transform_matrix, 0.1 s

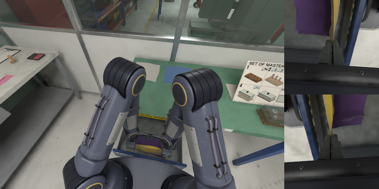R 269 -82 832, 0 -1 -100, 100 -2 0, 2. L 272 106 832, 0 0 -100, -100 2 0, 2. Base. Head 10 50. Camera 48 14 1586, 63 11 -77, 17 -98 0
right matrix: 0.025 1.000 0.001 0.269 1.000 -0.025 -0.007 -0.082 -0.007 0.001 -1.000 0.832; gripper: 0.002
left matrix: -0.022 -1.000 0.001 0.272 -1.000 0.022 -0.004 0.106 0.004 -0.001 -1.000 0.832; gripper: 0.002
base: 0.000 0.000 0.000
head: 0.174 0.873

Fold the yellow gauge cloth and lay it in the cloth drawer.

right matrix: 0.024 1.000 0.002 0.277 1.000 -0.024 -0.006 -0.081 -0.006 0.002 -1.000 0.821; gripper: 0.000
left matrix: -0.023 -1.000 0.002 0.280 -1.000 0.023 -0.005 0.106 0.005 -0.002 -1.000 0.821; gripper: 0.000
